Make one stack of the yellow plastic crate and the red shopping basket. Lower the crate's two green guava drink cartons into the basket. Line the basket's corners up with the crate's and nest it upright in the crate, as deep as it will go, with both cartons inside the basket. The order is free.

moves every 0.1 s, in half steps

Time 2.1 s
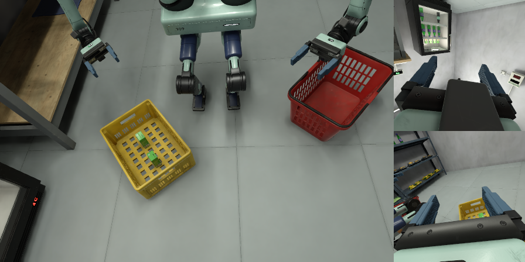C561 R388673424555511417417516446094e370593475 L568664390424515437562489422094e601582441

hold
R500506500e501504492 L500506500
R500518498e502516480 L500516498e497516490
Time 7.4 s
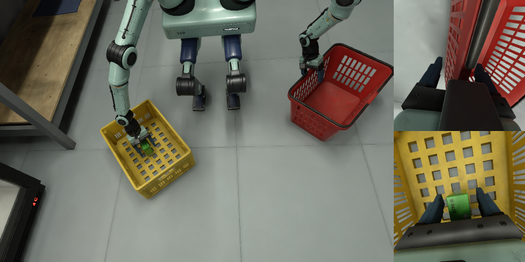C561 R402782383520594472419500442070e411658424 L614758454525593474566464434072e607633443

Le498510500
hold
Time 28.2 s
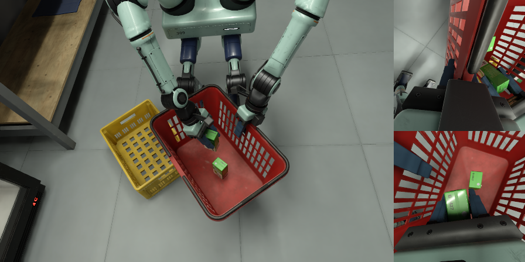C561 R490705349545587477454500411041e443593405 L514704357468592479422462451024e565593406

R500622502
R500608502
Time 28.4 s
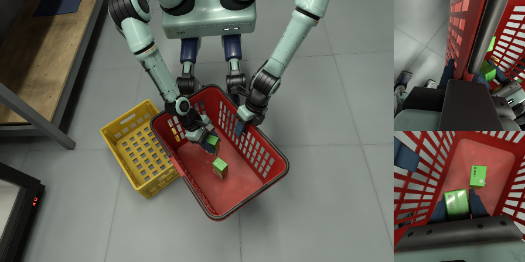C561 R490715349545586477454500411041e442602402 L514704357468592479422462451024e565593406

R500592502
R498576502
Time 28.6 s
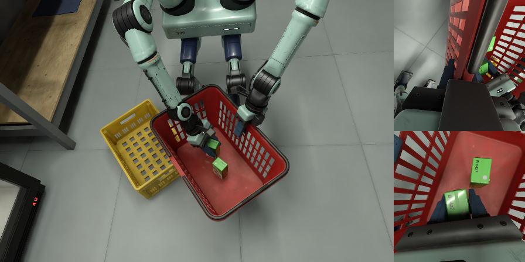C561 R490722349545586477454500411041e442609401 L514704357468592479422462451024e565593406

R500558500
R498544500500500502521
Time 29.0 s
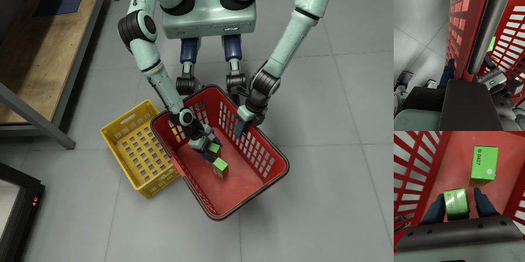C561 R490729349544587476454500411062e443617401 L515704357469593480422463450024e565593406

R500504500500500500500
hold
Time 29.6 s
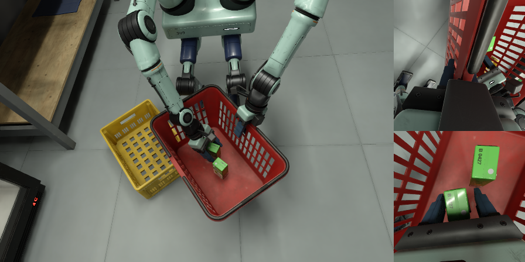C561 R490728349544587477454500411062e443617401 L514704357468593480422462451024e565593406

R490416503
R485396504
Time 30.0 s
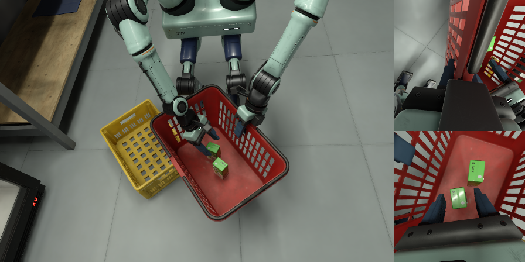C561 R488711350544587476454499411062e440602402 L514704357469593480422462450024e565593406

R464358512 L482494498
R454360513500502500500e466380548 L466496496
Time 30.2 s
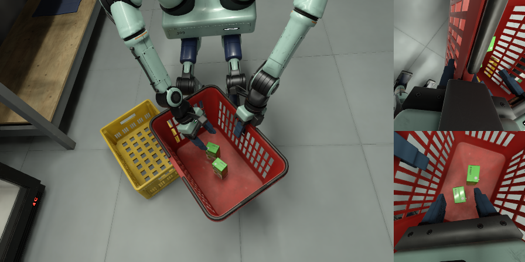C561 R485699351544587476453499411062e439592405 L513704357469593479422463450024e564593406

R440366513500504498500e457390555 L448496496
R420378513498510498500 L430498494495500509500
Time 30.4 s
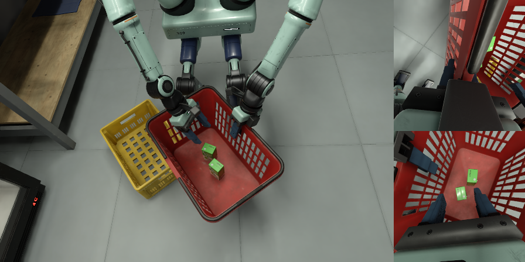C561 R482691351544586475453499412062e436583409 L511704356469593479422463450024e561593405

R398398514496516498500 L416498496
R380420514495524495500 L400498496
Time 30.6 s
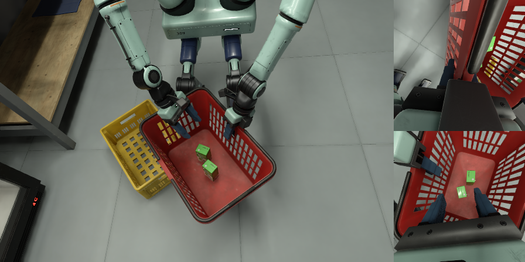C561 R472680353543586472448498415062e431575415 L503705356469593479422462450024e556593403

R366444512495528493500 L385500501495500509500
R358462512493532493500 L370500507
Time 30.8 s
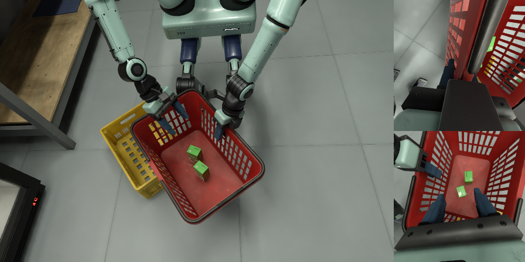C561 R461676354543584467441498419062e424571420 L493706356469593479422462449024e548593401

R352472511493532493500 L361502514495500509500
R352478513491534495500 L354500523495500509500e373498499
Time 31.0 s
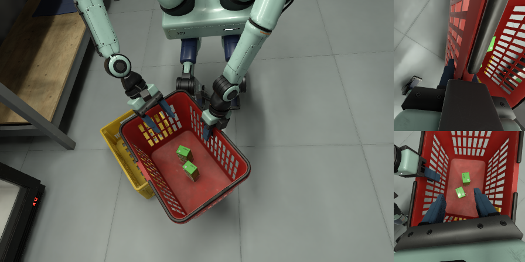C561 R449674355541583461434498425062e417569424 L482707357469593479423462449024e538593400

R349478517491534495500 L355498535495500509500e368492511
R350480523491534495500 L359496548e367490521
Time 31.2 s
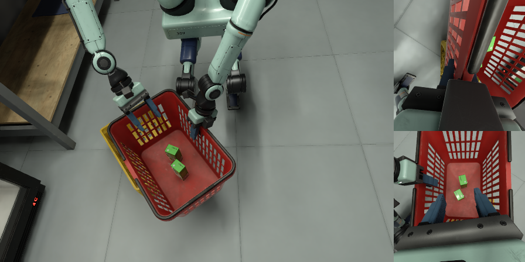C561 R437672356538581455427497432062e411568429 L471707360469593478423462448024e528593400

R352478529491534493500 L364494559495500509500e365482535
R355480537493534493500 L369494569e373484539
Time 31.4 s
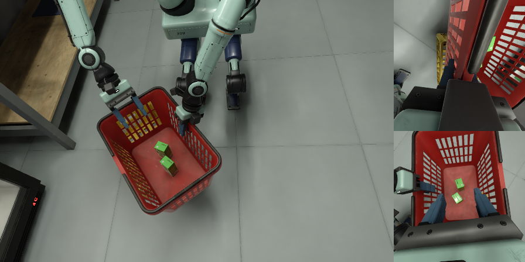C561 R425671358535579450421497439062e405567435 L460708365469592478424461448024e517593402

R356480546493534493500 L376492580497500508500e350480561
R359480552493534493500 L381490589e348476581
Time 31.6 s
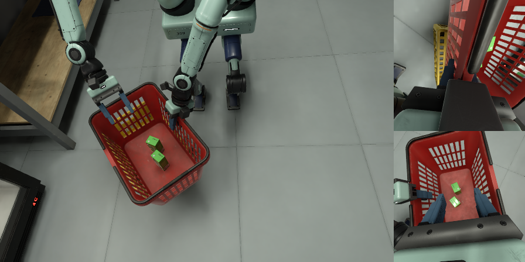C561 R416669361533578447416497445062e402566440 L453708371468592478424461448024e507592406

R360480558491532495500e467482561 L389488588497498508500e348476595
R362480560491532495500e473486555 L396484582e363480601
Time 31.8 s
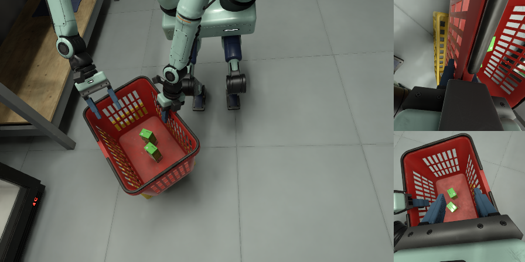C561 R402667366528576441411498455062e399565445 L443709383469593479424463447024e495590413

R368480559493530495500e477486546 L407482576e381484601
R375482556493530495500e482490536 L413482574e400488595
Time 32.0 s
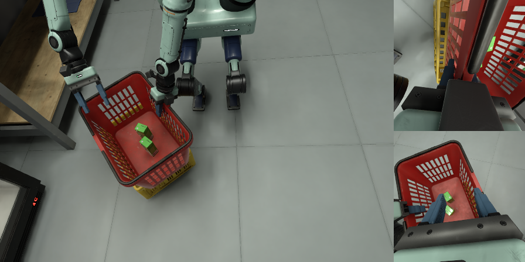C561 R391666371524574437407498463062e398564449 L436709391470593480424464446024e486588420

R387484551493526495500 L424482564e417492587
R400484545495524495500 L433484555e417494593
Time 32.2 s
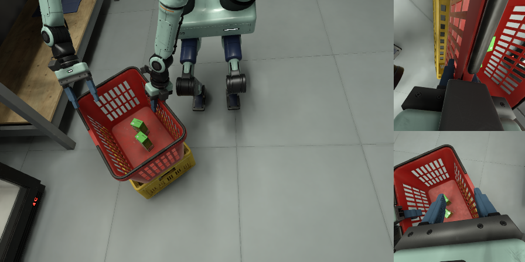C561 R382664375520572434405499470062e396563452 L432707394469593482424464446024e484588422

R417488539495520495500 L441494560e405498610
R432490530496516498500 L450496567487498507500e420496599
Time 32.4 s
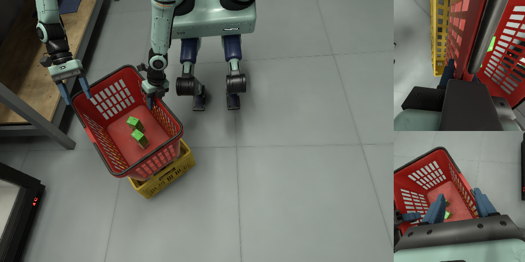C561 R375664378517571432403500475062e395563454 L427707399468592479425462446024e478587429

R455494521 L468494547e452498565
Le483498526
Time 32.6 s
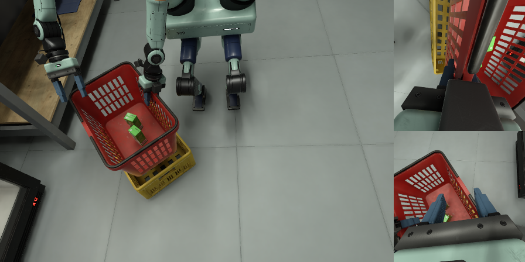C561 R372663380515571431402500478062e395563454 L425707402469592478424462447024e473587436

R494498503500502500500
hold
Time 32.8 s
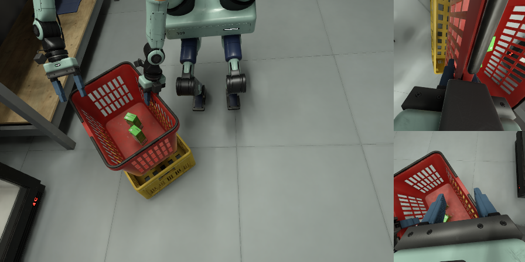C561 R371663380515571431402500478062e394563455 L425707403469593478425462446024e472587436

hold
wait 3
L494494497
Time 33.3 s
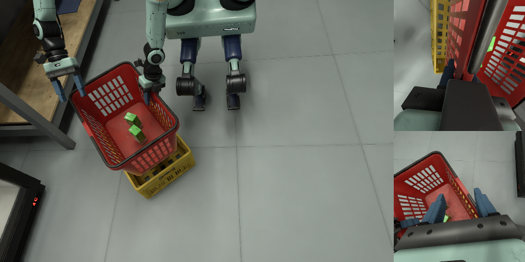C561 R371663380515571431402500479062e395563455 L425707403469593478425462446024e472587436

hold
L494494497
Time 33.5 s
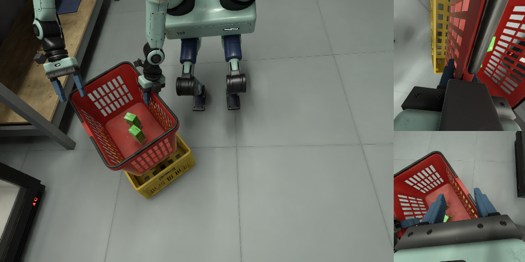C561 R371663380515571431402500479062e395563455 L425707403469593478425462446024e472587436

hold
hold
L498512500493500507500
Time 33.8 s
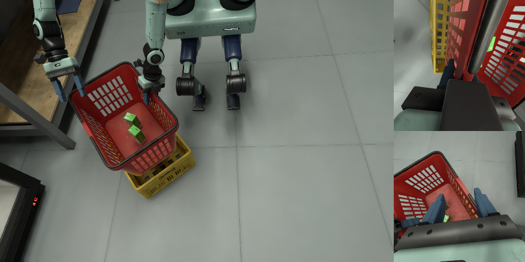C561 R371663380515571431402500479062e395563455 L425708403469593478425462446024e472587436

L500532500
L502558500
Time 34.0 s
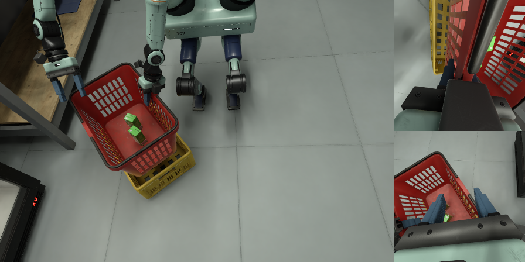C561 R371663380515571431402500479062e395563455 L424709403469592478425462446024e471589437

L502572498495500505500
L502582498e473576505
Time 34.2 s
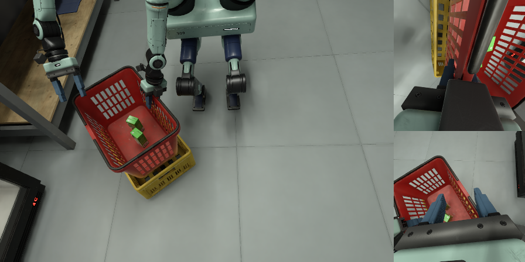C561 R371663380515571431402500479062e395563455 L425716403469592478425462446024e469594436

L502586498493498505500e473580509
Re500500498 L498584500e474586515
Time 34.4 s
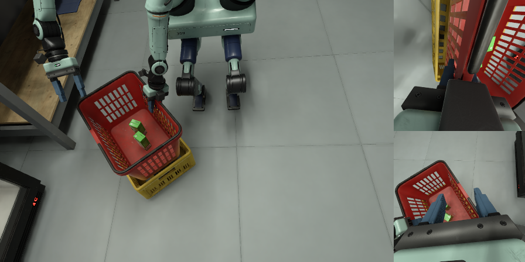C561 R371663380515571431402500479062e395563455 L425723403470593478425462446024e468601436

L498580500e481576510
L498572500495500507500e487572507
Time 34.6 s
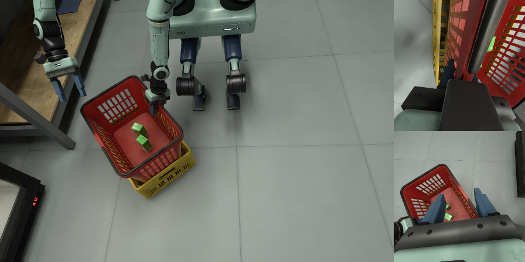C561 R371663380515571431402500479062e395563455 L425731403470593477425462446024e466608436

L498564500e491566505
L498556500e491560511
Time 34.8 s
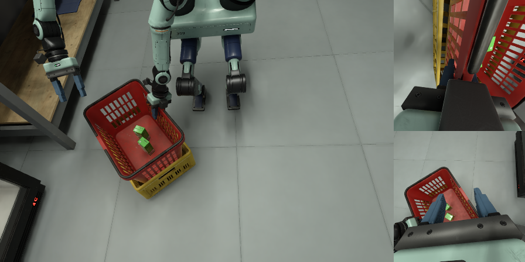C561 R371663380515571431402500479062e395563454 L425737403470593478425463446024e466614435

L498550500e492552513
L498542500e495544511
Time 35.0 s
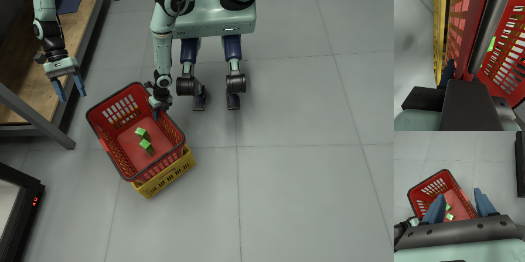C561 R371663380515571431402500479062e395563454 L425741403470593478425463446024e466618436

L498534500e495538511
L498526500e495530511
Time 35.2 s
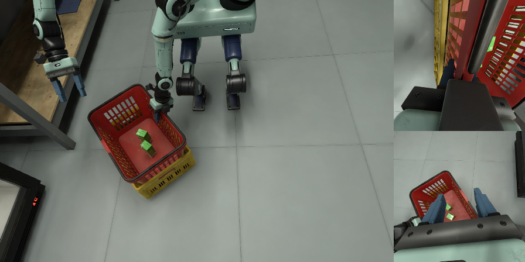C561 R371663380515571431402500479062e395563454 L425744403470593478425463446024e466622436

L498518500e495522509
L498510498e495514509
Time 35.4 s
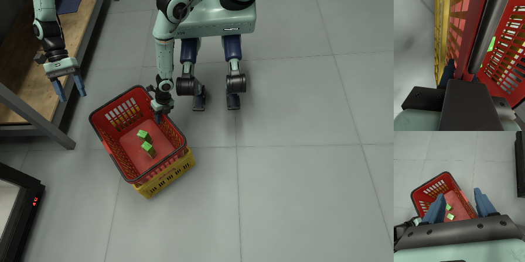C561 R371663380515571431402500479062e395563454 L425747403470593478425462446024e466624436

Le492506513
L498500500e492502513
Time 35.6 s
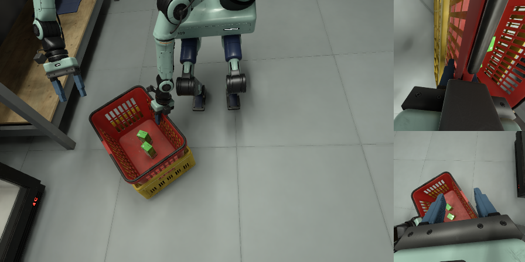C561 R371663380515571431402500479062e395563454 L425748403469592477425462446024e466625436

Le495500511
Le495500509
Le495502509
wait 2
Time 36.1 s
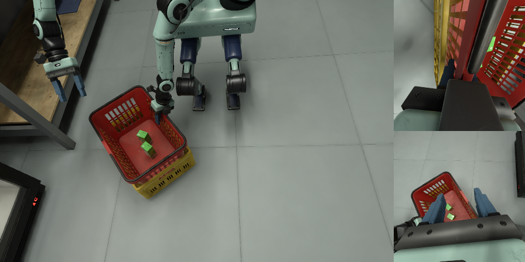C561 R371663380515571431402500479062e395563454 L425748403469592477425462446024e466625436

L500494500495500507500
hold
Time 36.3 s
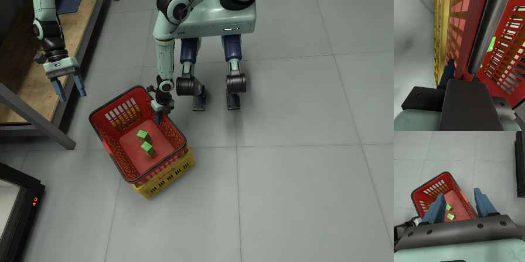C561 R371663380515571431402500479062e395563454 L425748403469592477425462446024e466625436

hold
L500494500
L502494500495500507500
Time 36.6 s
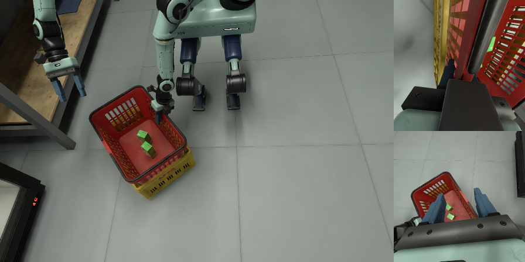C561 R371663380515571431402500479062e395563454 L426748403469592477425461446024e466625436

hold
L500494500
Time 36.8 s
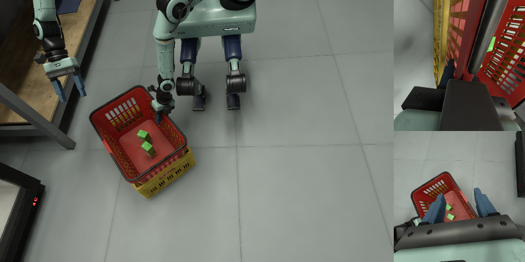C561 R371663380515571431402500479062e395563454 L426748403469592477425461446024e466625436

hold
hold
L498500498500500500540
